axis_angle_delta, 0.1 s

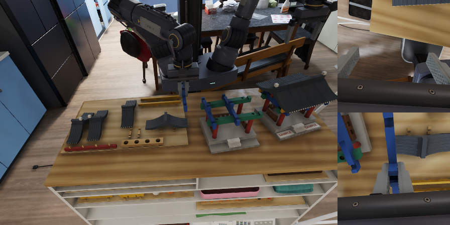R 473 -167 191, 0 0 -100, -10 -100 1, 12. L 340 372 287, 0 0 -100, 0 -100 0, 110. Base. Camera 1066 -274 650, -73 5 -68, 14 99 -8

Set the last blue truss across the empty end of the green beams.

right position: 1.3 5.2 1.0; rotation: 0.27 -0.06 0.96 1.7; gripper: 0.0
left position: 0.0 0.0 0.0
base: 0.0 0.0 0.0
